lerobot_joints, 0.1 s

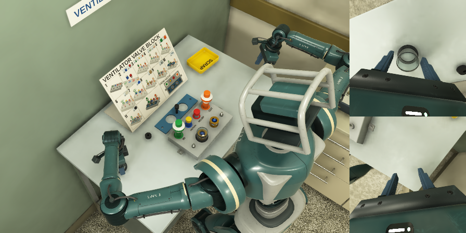R joints 100 79 -98 100 -79 81 -40, 439 -399 151, 13 21 -97, 86 -50 0, 53. L joints 74 67 -87 95 -97 79 -76, 452 380 26, 0 1 -100, 97 -26 -1, 72. Torso joints 407. Base. Camera -213 564 1299, 47 -33 -82, -59 -81 -1
{"right_j1.pos": 100.5, "right_j2.pos": 79.5, "right_j3.pos": -98.2, "right_j4.pos": 100.4, "right_j5.pos": -78.9, "right_j6.pos": 80.5, "right_j7.pos": -39.6, "right_grip.pos": 49, "left_j1.pos": 74.4, "left_j2.pos": 66.6, "left_j3.pos": -87.5, "left_j4.pos": 95.2, "left_j5.pos": -97.5, "left_j6.pos": 79.2, "left_j7.pos": -75.6, "left_grip.pos": 65, "t1.pos": 407.0, "forward.pos": 0.0, "left.pos": 0.0, "turn_left.pos": 0.0}

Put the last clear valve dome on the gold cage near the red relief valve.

{"right_j1.pos": 100.5, "right_j2.pos": 79.5, "right_j3.pos": -98.2, "right_j4.pos": 100.4, "right_j5.pos": -78.9, "right_j6.pos": 80.6, "right_j7.pos": -39.6, "right_grip.pos": 49, "left_j1.pos": 74.4, "left_j2.pos": 66.6, "left_j3.pos": -87.5, "left_j4.pos": 95.2, "left_j5.pos": -97.5, "left_j6.pos": 79.3, "left_j7.pos": -75.6, "left_grip.pos": 43, "t1.pos": 407.0, "forward.pos": -0.1, "left.pos": 0.0, "turn_left.pos": 0.0}
